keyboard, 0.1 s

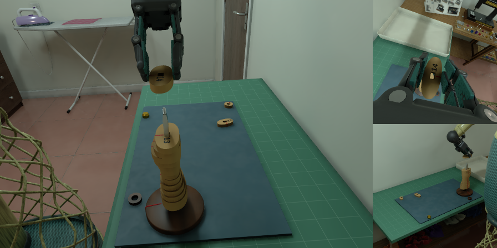R -49 131 385, 3 70 -71, -100 -1 -4, 39. Camera 498, -3 54 84, 100 5 0

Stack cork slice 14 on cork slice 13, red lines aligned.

> f16 s1 x6
